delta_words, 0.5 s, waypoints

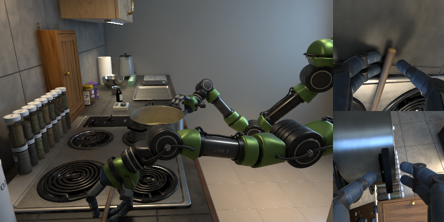R 41 339 1004, -68 -5 -73, 3 -100 4, 35, tips 0 -27 146, 12 26 147, -12 26 147. L -151 430 458, -37 93 -10, -90 -38 -23, 23, tips 0 21 145, 12 -19 146, -12 -19 146. Camera 441, 0 33 94, 100 0 0

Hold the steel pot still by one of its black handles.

R right 0 close 19t500510500i500490500m500490500 L down 2 close 16t500493501i500506500m500507500
